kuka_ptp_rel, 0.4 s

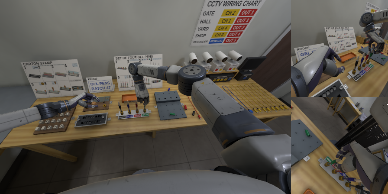R joints 84 3 -103 49 115 -107 -148, 540 -52 138, -1 1 -100, -97 -24 0, 17, tips 15 31 125, 24 62 125, 7 63 125, -10 40 66, -21 39 60. L joints 95 71 -128 100 21 23 99, 533 249 175, 3 -73 -68, -92 24 -30, 10, tips 15 -29 124, 15 -64 125, 7 -44 74, -10 -40 66, -21 -39 60. Torso joints 725. Base. Head -7 49. Camera 128 -8 654, 66 -8 -75, -12 -99 0

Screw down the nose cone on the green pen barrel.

R: PTP_REL {A1 0.02, A2 -0.39, A3 -0.07, A4 -0.23, A5 -0.40, A6 -0.26, A7 -0.68}
R: GRIP(15.8)
R: SET_thumb({thumb_x 0.0, thumb_y 2.1, thumb_z -0.5})
L: PTP_REL {A1 -0.06, A2 0.05, A3 -0.01, A4 -0.14, A5 0.01, A6 0.21, A7 -0.02}
L: GRIP(10.2)
